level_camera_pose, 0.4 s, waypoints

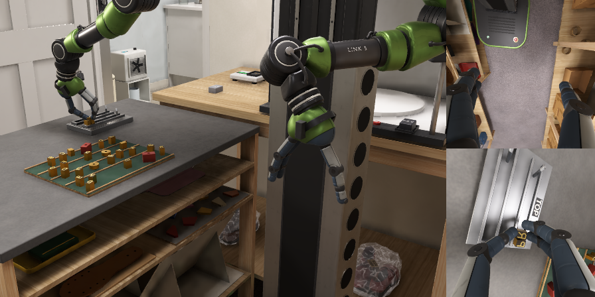R -443 480 1562, 43 89 13, 89 -40 -21, 9, tips 0 -14 145, 12 10 145, -12 16 147. L 161 394 846, 0 100 0, 73 0 -68, 126, tips 0 75 145, 12 -74 147, -12 -74 147. Base. Camera 533, 0 36 93, 100 0 0
R389620641543589513589460479009t500500500i500500500m500500500 L540599461500600500573500432126t500500500i500500500m500500500 B500500500

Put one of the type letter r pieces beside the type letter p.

R390621639528593523594477475000t500502499m500494498
